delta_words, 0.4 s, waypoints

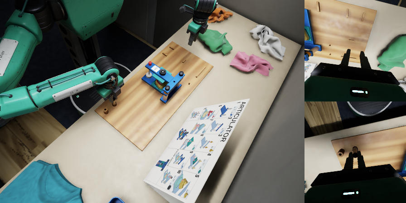R -126 744 430, 0 100 0, 63 0 77, 14. L 257 660 744, 0 100 0, 62 0 78, 31. Base. Camera 1612, 6 87 49, 100 -7 0

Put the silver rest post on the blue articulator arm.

R up 14 tipaway 0 close 14 L right 0 tipaway 0 B500500500
